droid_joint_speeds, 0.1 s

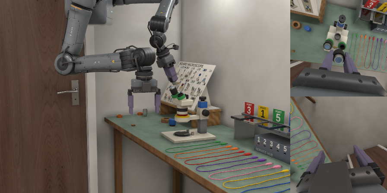R joints -22 -3 20 122 21 -102 35, 269 -380 248, 0 0 -100, -96 -27 0, 94. L joints 94 3 -124 112 -73 -26 48, 394 65 326, 36 16 -92, 46 -89 2, 35. Torso joints 702. Base. Camera 331 -1773 528, -4 99 -16, 100 4 0

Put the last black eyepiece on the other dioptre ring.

[0.00, 0.00, -0.01, 0.00, 0.00, 0.01, 0.01, 0.00, -0.23, -0.07, -0.18, -0.33, 0.23, -0.19, -0.35, 0.99, 0.001, 0.000, 0.000, 0.00]
